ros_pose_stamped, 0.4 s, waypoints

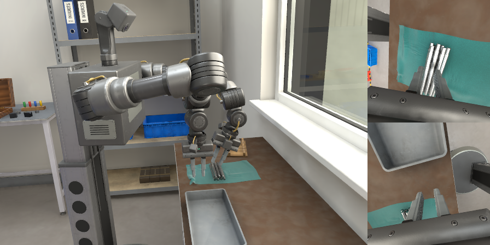R 387 -137 76, 0 0 -100, -99 -13 0, 24. L 459 26 50, -40 -4 -92, 91 12 -40, 24. Base. Camera 447 -1153 581, -10 95 -29, 99 9 -5
right_pose: {position: {x: 0.3870, y: -0.1369, z: 0.0755}, orientation: {x: -0.751, y: 0.660, z: -0.001, w: 0.001}}
right_gripper: {position: 0.0238}
left_pose: {position: {x: 0.4591, y: 0.0259, z: 0.0499}, orientation: {x: -0.646, y: -0.736, z: 0.150, w: 0.137}}
left_gripper: {position: 0.0241}
base: {forward: 0.0000, left: 0.0000, turn_left: 0.000}

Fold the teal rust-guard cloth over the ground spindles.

right_pose: {position: {x: 0.3613, y: -0.0810, z: 0.0446}, orientation: {x: -0.751, y: 0.660, z: -0.001, w: 0.001}}
left_pose: {position: {x: 0.3575, y: 0.0608, z: 0.0414}, orientation: {x: -0.658, y: -0.752, z: 0.023, w: 0.026}}
base: {forward: 0.0001, left: 0.0000, turn_left: 0.000}
